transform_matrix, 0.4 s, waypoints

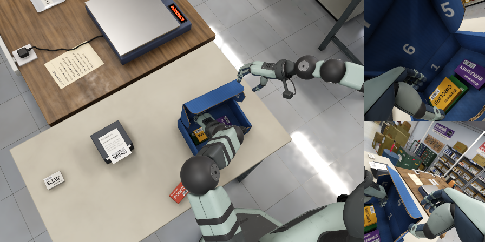R 563 -110 272, 5 33 -94, 83 51 22, 45, tips 12 11 104, 18 69 105, 3 69 105, -10 69 102. L 538 36 90, -1 -1 -100, -100 0 1, 65, tips 12 0 105, 18 -77 105, 3 -77 106, -11 -77 103. Base. Camera 215 337 1210, 32 -19 -93, -45 -89 3
right matrix: -0.554 0.831 0.050 0.563 0.795 0.510 0.328 -0.110 0.247 0.222 -0.943 0.272; gripper: 0.045; thumb: 0.012 0.011 0.104; index: 0.018 0.069 0.105; middle: 0.003 0.069 0.105; ring: -0.010 0.069 0.102
left matrix: 0.003 -1.000 -0.007 0.538 -1.000 -0.003 -0.009 0.036 0.009 0.007 -1.000 0.090; gripper: 0.065; thumb: 0.012 0.000 0.105; index: 0.018 -0.077 0.105; middle: 0.003 -0.077 0.106; ring: -0.011 -0.077 0.103
base: 0.000 0.000 0.000

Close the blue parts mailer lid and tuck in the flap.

right matrix: -0.519 0.855 0.003 0.586 0.754 0.456 0.473 0.010 0.403 0.248 -0.881 0.287; gripper: 0.046; ring: -0.010 0.068 0.102
left matrix: -0.096 -0.995 -0.038 0.472 -0.990 0.099 -0.097 0.088 0.100 0.029 -0.995 0.114; gripper: 0.081; thumb: 0.012 0.011 0.104; index: 0.018 -0.089 0.104; middle: 0.003 -0.089 0.106; ring: -0.011 -0.090 0.103
